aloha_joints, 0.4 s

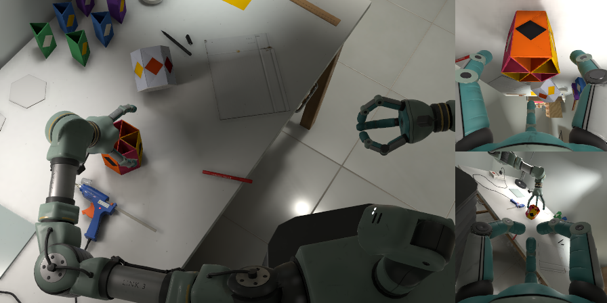R joints 32 34 -2 137 -103 87 -127, 363 -80 332, 14 97 -19, 99 -14 -1, 22, tips 0 -19 132, 16 9 133, -16 9 133. L joints 50 66 -42 87 115 -85 -67, 548 424 117, 37 -36 -86, 29 92 -26, 135, tips 0 76 147, 65 -38 146, -65 -38 147. Torso joints 307. Camera -145 352 1375, 43 -13 -89, -20 -98 5
[0.865, 1.148, -0.739, 1.514, 2.001, -1.492, -1.173, 0.95, 0.000, 0.076, 0.147, 0.065, -0.038, 0.146, -0.065, -0.038, 0.147, 0.564, 0.596, -0.042, 2.393, -1.798, 1.510, -2.214, 0.15, 0.000, -0.019, 0.132, 0.016, 0.009, 0.133, -0.016, 0.009, 0.133, 0.307]

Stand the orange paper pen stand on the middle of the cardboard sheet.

[0.804, 1.133, -0.732, 1.496, 1.969, -1.432, -1.233, 0.95, 0.000, 0.075, 0.147, 0.066, -0.038, 0.147, -0.066, -0.038, 0.147, 0.564, 0.596, -0.044, 2.393, -1.800, 1.510, -2.213, 0.15, 0.000, -0.019, 0.132, 0.016, 0.009, 0.133, -0.016, 0.009, 0.133, 0.307]
